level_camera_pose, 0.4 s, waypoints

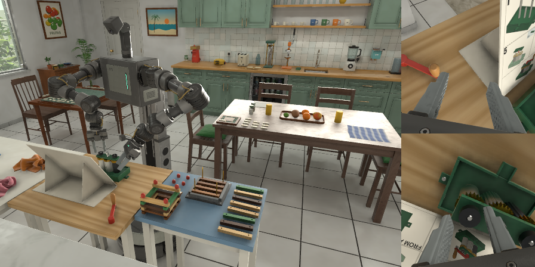R -597 724 1419, 0 100 0, 95 0 30, 41. L -408 682 1172, -63 74 -25, -37 0 93, 51. Base. Camera 880, 0 40 92, 100 1 0
R351681605500600500595500530041 L398671543437574475463500593051 B500500500

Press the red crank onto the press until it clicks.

R320674620500600500595500530041 L398680528465587465429500570051
